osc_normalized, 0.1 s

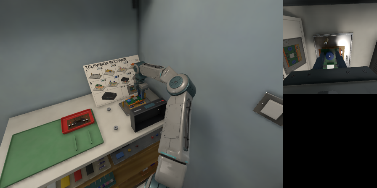R 642 -248 907, 0 -1 -100, -100 -8 0, 34. Base. Camera -1 107 1483, 69 -39 -61, -49 -87 0

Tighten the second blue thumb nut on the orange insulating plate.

[-0.001, 0.005, 0.000, 0.003, 0.006, 0.336, 0.37, 0.000, 0.000, 0.000]
